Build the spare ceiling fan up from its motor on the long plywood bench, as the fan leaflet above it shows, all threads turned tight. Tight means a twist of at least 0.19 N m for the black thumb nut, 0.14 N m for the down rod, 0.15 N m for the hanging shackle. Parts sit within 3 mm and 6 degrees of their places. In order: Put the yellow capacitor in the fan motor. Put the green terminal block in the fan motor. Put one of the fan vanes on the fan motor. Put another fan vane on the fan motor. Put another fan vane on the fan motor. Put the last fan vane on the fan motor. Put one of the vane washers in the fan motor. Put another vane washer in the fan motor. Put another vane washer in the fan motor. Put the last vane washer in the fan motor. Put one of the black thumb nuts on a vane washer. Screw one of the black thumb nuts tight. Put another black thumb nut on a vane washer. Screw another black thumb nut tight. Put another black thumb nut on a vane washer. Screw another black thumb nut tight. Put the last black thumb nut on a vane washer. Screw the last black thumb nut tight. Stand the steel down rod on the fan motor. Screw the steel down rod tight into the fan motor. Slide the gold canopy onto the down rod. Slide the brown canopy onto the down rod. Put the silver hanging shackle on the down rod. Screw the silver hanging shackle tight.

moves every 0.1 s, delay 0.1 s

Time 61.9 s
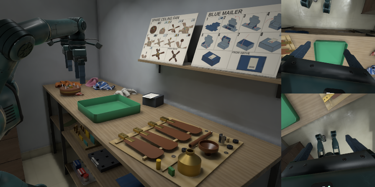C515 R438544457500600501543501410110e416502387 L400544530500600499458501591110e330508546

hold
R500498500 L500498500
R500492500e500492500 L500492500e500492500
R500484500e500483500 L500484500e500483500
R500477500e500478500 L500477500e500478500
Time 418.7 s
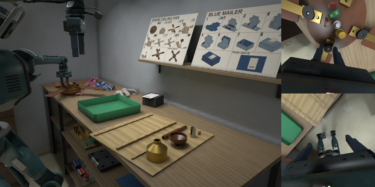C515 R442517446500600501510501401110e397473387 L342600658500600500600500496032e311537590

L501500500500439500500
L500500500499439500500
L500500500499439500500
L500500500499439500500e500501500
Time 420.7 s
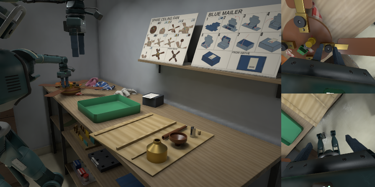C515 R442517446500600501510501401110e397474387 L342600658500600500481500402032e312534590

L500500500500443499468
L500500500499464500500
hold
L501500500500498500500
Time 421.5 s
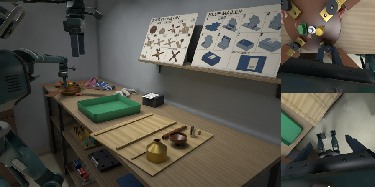C515 R442517446500600501510501401110e397473387 L342600658500600500524500403024e312534590

L501500500500558500500
L501500500500558500500
L500500500501558500500
L500500500501558500500
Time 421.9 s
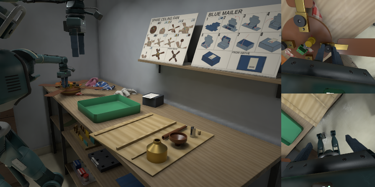C515 R442517446500600501510501401110e397473387 L342600658500600500444500417024e312534590

L500500500500558500500e499505500
L500500500500558500500
L501499500500558500500
L500499500500558500500
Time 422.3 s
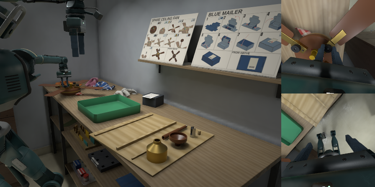C515 R442517446500600501510501401110e397473387 L342600658500600500401500488024e312536590

L500499500500558500500
L500499500500558500500
L500499500501558500500
L500499500501558500500
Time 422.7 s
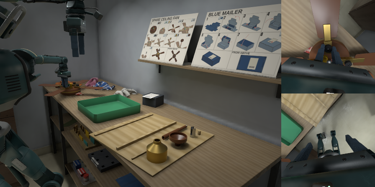C515 R442517446500600501510501401110e397473387 L342600658500600500419500558024e312536590

L500499500501558500500
L500499500501558500500
L500499500501558500500e499504501
L500499500501558500500
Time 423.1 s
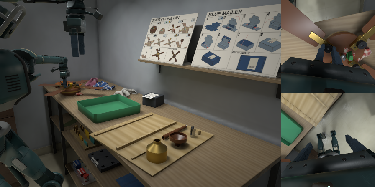C515 R442517446500600501510501401110e397473387 L342600658500600500501500600024e312536590

L500499500501558500500
L500499500501558500500
L500499500501554500500
L500499500501534500500
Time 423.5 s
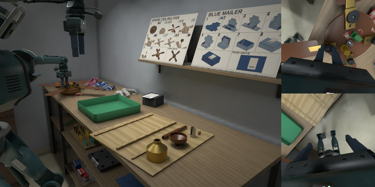C515 R442517446500600501510501401110e397474387 L342600658500600500575500566024e312537590

L500499500501514500500
hold
hold
hold
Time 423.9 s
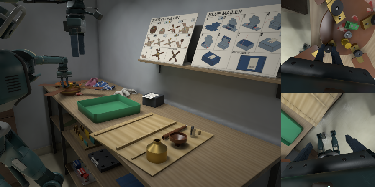C515 R442517446500600501510501401110e397474387 L342600658500600500587500550024e311537590

hold
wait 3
L500499500500513500500
L500499500500526500500
L500499500500532500500
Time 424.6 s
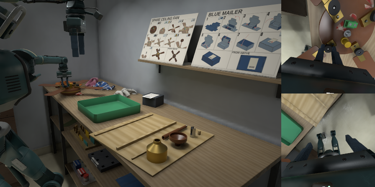C515 R442517446500600501510501401110e397474387 L342600658500600500594500534024e312537590

L501499500500533500500
L501499500500533500500
L501499500500531499500
L501499501500520499500
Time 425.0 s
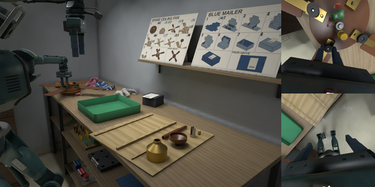C515 R442517446500600501510501401110e397474387 L342600658500600500599500489025e312537590

hold
L501499500501502500500
hold
hold
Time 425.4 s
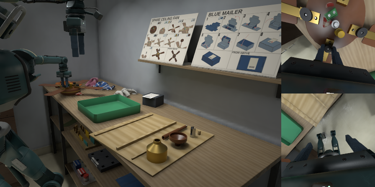C515 R442517446500600501510501401110e397474387 L342600658500600500598500482024e312537590

L501499500500499500510
L501499500500499500508
hold
L499500500500500500500
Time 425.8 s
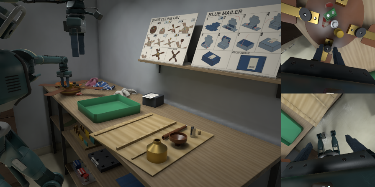C515 R442517446500600501510501401110e397474387 L342600658500600500598500482032e312537590

L499500500500497500500
L500500500500481500500
L500500500500463500500e499502500
L500500500500454500500
L500500500499452499500
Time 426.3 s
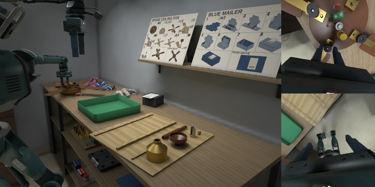C515 R442517446500600501510501401110e397474387 L342600658500600501598500518032e311537590

L500500500499452499500
L500501500500456500468
L500500500500472500500
hold
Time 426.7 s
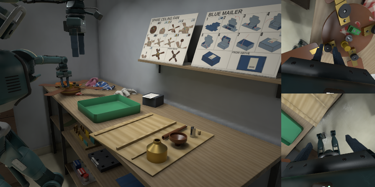C515 R442517446500600501510501401110e397474387 L342600658500600500572500570028e312537590

L501500500500498500500
L501500500500502500500
L501500500500511500500
L501500500500522500500
